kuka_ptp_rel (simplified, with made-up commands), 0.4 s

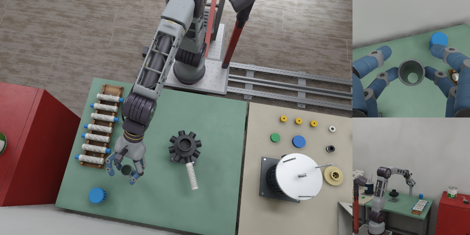R joints 12 5 98 -1 32 91, 920 -137 970, 68 -16 -71, -22 -97 1, 54, tips 18 -35 146, 18 35 147, -18 25 146, -18 -25 146. Torso joints 99. Base. Camera 963 46 1804, -30 -5 -95, -17 99 0

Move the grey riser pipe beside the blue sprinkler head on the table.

PTP_REL {A1 -0.11, A2 8.86, A3 -10.86, A4 4.83, A5 2.15, A6 -6.59}
GRIP(53.5)
